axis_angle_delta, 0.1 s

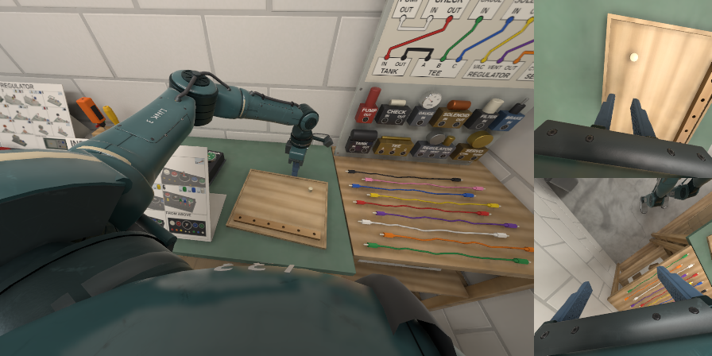R 313 -475 438, 0 0 -100, 0 100 0, 110. L 566 199 98, 0 1 -100, -98 -21 0, 28. Base. Head 31 47. Camera 98 41 572, 58 35 -73, 52 -86 0

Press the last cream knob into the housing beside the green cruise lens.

right position: 0.0 0.0 0.0
left position: 0.6 -4.4 -1.4; rotation: -0.47 -0.88 -0.10 0.1
head: -0.1 -0.1
